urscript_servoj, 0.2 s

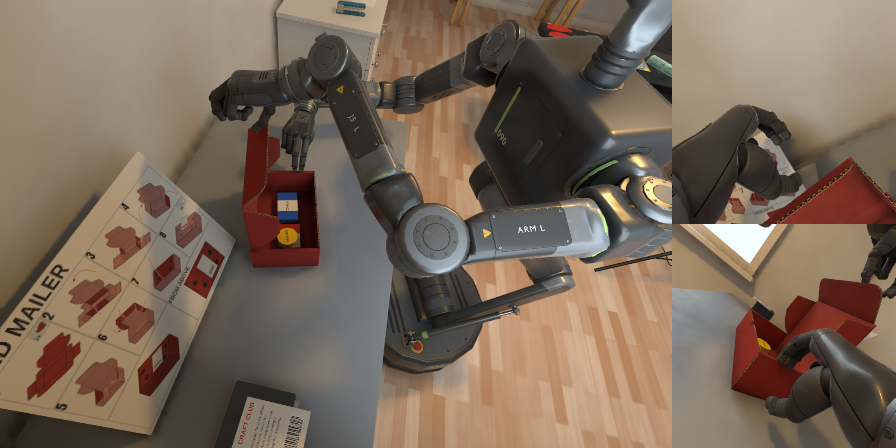R joints 24 35 -10 83 106 -72 -76, 486 -205 831, 18 57 -80, 23 77 59, 46, tips 15 16 125, 24 77 125, 6 78 125, -10 40 66, -21 39 60. L joints 87 3 -69 80 29 -77 58, 613 -106 1065, 37 -9 -93, -90 22 -38, 47, tips 15 -16 124, 24 -78 126, 6 -78 125, -10 -40 66, -21 -39 59. Torso joints 267. Base. Camera 554 431 1503, -17 -54 -83, -98 15 10
servoj([0.4133, 0.6109, -0.1744, 1.4448, 1.8528, -1.2647, -1.3188]) # right
rq_move(132) # right
set_thumb([0.015, 0.016, 0.125]) # right
set_index([0.024, 0.077, 0.125]) # right
set_middle([0.006, 0.078, 0.125]) # right
set_ring([-0.010, 0.040, 0.066]) # right
set_little([-0.021, 0.039, 0.060]) # right
servoj([1.5151, 0.0513, -1.2094, 1.4001, 0.5067, -1.3375, 1.0178]) # left
rq_move(130) # left
set_thumb([0.015, -0.016, 0.124]) # left
set_index([0.024, -0.078, 0.126]) # left
set_middle([0.006, -0.078, 0.125]) # left
set_ring([-0.010, -0.040, 0.066]) # left
set_little([-0.021, -0.039, 0.059]) # left
set_torso([0.267])
set_base([0.000, 0.000, 0.0000])

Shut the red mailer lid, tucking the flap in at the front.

servoj([0.4145, 0.6106, -0.1864, 1.4374, 1.8349, -1.2618, -1.3147]) # right
rq_move(172) # right
set_index([0.024, 0.075, 0.126]) # right
set_middle([0.006, 0.070, 0.125]) # right
set_ring([-0.011, 0.040, 0.066]) # right
set_little([-0.021, 0.039, 0.059]) # right
servoj([1.5133, 0.0510, -1.2097, 1.3932, 0.5057, -1.3314, 1.0153]) # left
rq_move(131) # left
set_ring([-0.010, -0.039, 0.065]) # left
set_base([0.000, 0.000, -0.0001])
